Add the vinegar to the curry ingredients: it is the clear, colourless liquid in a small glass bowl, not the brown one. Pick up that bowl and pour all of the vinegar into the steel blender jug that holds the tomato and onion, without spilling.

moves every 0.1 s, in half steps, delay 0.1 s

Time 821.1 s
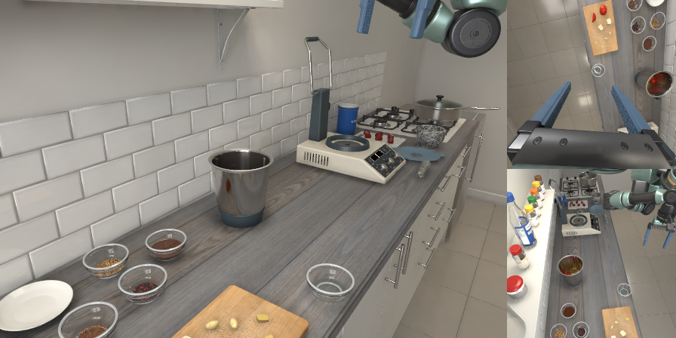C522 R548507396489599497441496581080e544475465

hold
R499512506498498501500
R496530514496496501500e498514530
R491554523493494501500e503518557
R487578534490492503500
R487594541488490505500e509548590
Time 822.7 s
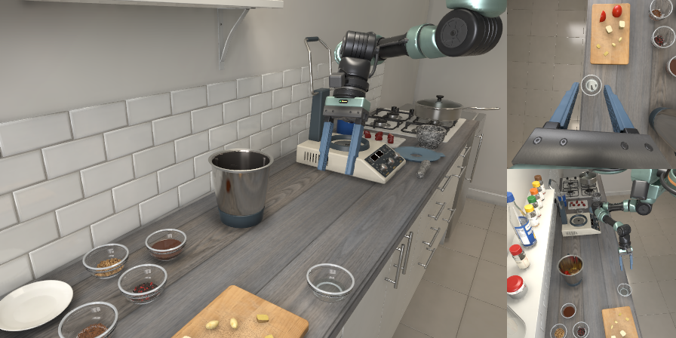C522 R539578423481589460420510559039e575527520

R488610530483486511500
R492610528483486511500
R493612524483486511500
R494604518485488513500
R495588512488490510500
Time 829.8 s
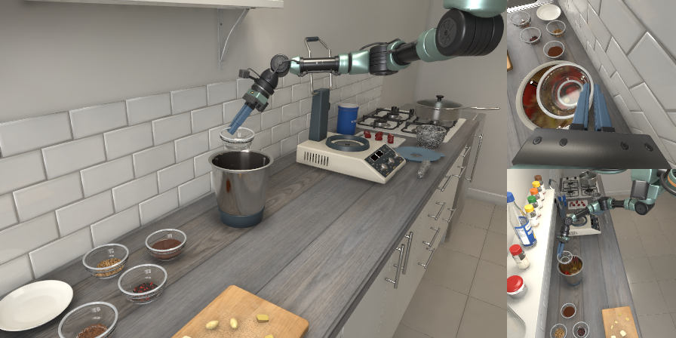C522 R481582525439575477461497592007e594528527

R486486496528484516500
R488488495528482516500
R490490490527482517500
R493490488527484517500
R494492487525484518500
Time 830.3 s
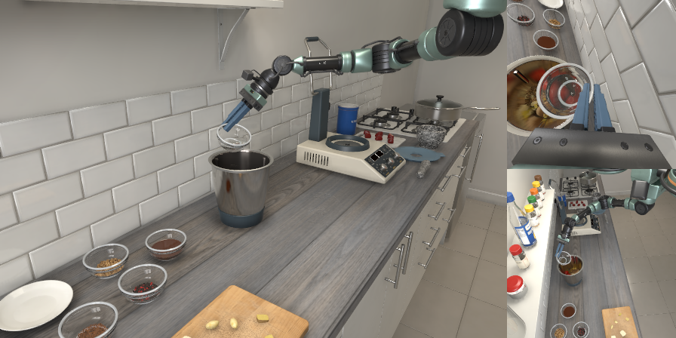C522 R477578523431571487450466579007e596527528

R496492485522484518500
R497494484521484516500
R499492483521486516500
R502494483520486518500
R502494483518486519500
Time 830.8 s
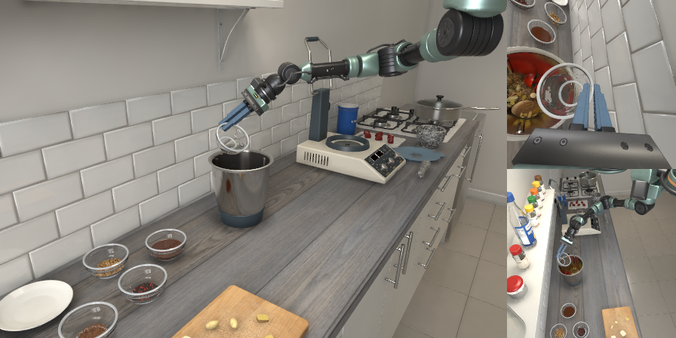C522 R476576519420560491447439559007e602530528

R503492485518486519500
R504492483518486519500
R504492483518488519500
R507494484518488519500
R509494482515486519500
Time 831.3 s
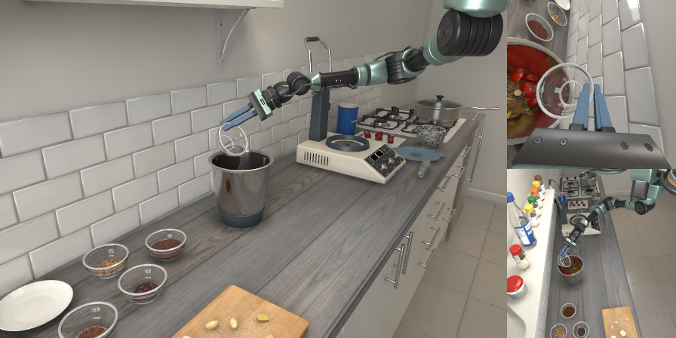C522 R477575515412547490453422542007e607535527

R507492484514486520500
R510492484516486520500
R513494484516486520500
R513494484515486521500
R511492485513488523500
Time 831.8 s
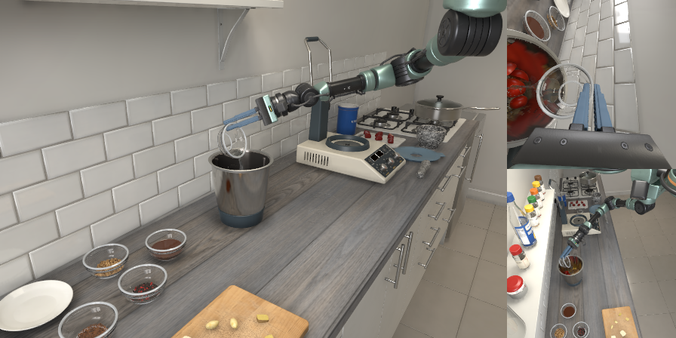C522 R479573510406532484465409523007e612535527

R514492486512488521500
R516492485513486523500
R517492486512486524500
R518492488513484525500
R520492486513484528500
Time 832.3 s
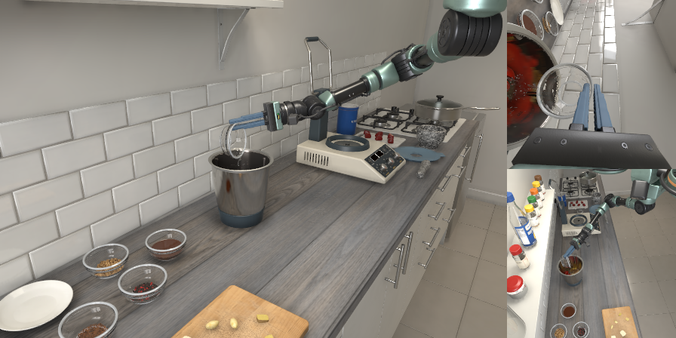C522 R484571506404511473487401507007e612531528

R521492488511484530500
R524492488511484530500
R524494488510484528500
R521496491507486525500
R516496495506490521500
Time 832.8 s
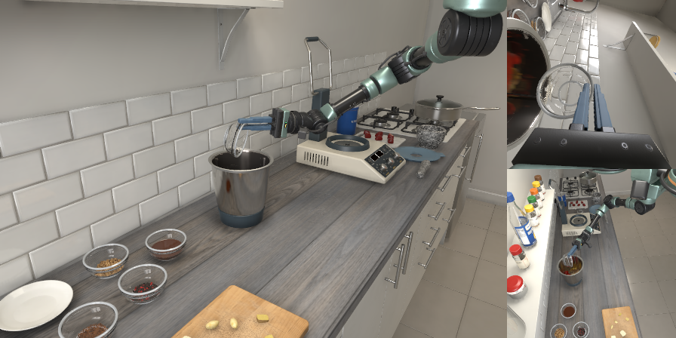C522 R490569503409491460511401496007e610533527

R510498497504494515500
R506500498501496507500
hold
hold
hold
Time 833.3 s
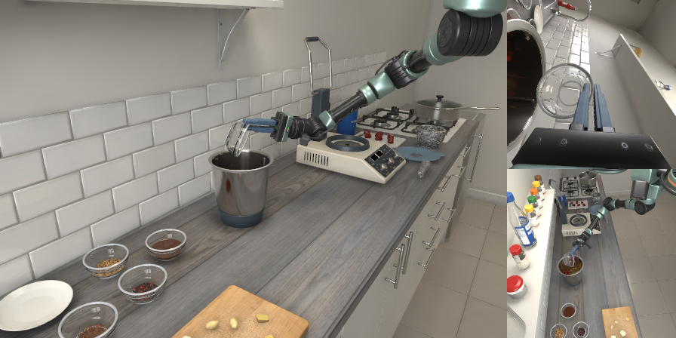C522 R492569502413482455523403494007e609536526

hold
hold
hold
hold
hold
